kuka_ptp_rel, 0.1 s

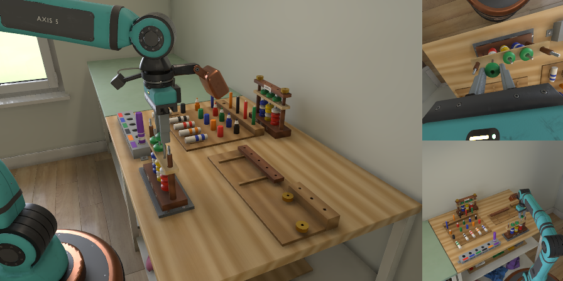R joints 33 -18 118 0 80 -22, 407 -223 941, -1 0 -100, 19 98 0, 30. Base. Camera 135 -838 1258, 49 74 -45, 83 -56 -1

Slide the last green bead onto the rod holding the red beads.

PTP_REL {A1 0.00, A2 0.04, A3 0.22, A4 0.00, A5 -0.26, A6 0.00}
GRIP(0.1)
